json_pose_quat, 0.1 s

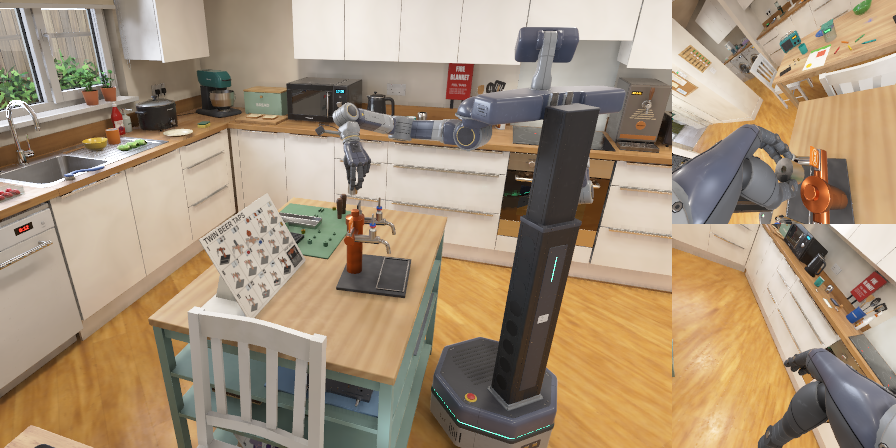R 330 -404 255, 0 0 -100, 100 0 0, 96, tips 15 -12 123, 21 106 124, 4 106 125, -13 107 122, -28 104 102. L 143 624 357, 0 1 -100, 100 -2 0, 25, tips 15 -26 124, 25 -66 125, 5 -67 125, -10 -43 56, -22 -41 51. Base. Camera -1194 1184 877, 85 -32 -42, -35 -94 0
{"right": {"position": [0.330, -0.404, 0.255], "rotation": [0.001, -0.707, -0.707, 0.000], "gripper": 0.096, "thumb": [0.015, -0.012, 0.123], "index": [0.021, 0.106, 0.124], "middle": [0.004, 0.106, 0.125], "ring": [-0.013, 0.107, 0.122], "little": [-0.028, 0.104, 0.102]}, "left": {"position": [0.143, 0.624, 0.357], "rotation": [0.001, -0.715, -0.699, -0.003], "gripper": 0.025, "thumb": [0.015, -0.026, 0.124], "index": [0.025, -0.066, 0.125], "middle": [0.005, -0.067, 0.125], "ring": [-0.010, -0.043, 0.056], "little": [-0.022, -0.041, 0.051]}, "base": [0.000, 0.000, 0.000]}

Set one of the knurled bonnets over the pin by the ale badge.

{"right": {"position": [0.330, -0.404, 0.256]}, "left": {"position": [0.112, 0.611, 0.365], "rotation": [0.002, -0.656, -0.755, -0.002], "gripper": 0.011, "thumb": [0.017, -0.047, 0.118], "index": [0.023, -0.054, 0.122], "middle": [0.005, -0.057, 0.122], "ring": [-0.011, -0.043, 0.056], "little": [-0.021, -0.041, 0.051]}}
